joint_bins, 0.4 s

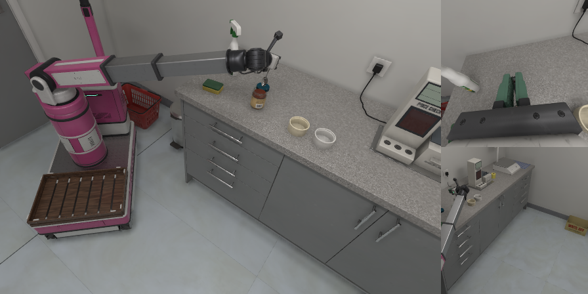R joints -65 107 234 285 63 -78 114, 244 1044 245, -65 66 -37, 71 70 0, 8. Camera 1193 615 796, -64 16 -75, 17 98 7

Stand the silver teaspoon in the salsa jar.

129 126 121 121 142 134 123 0
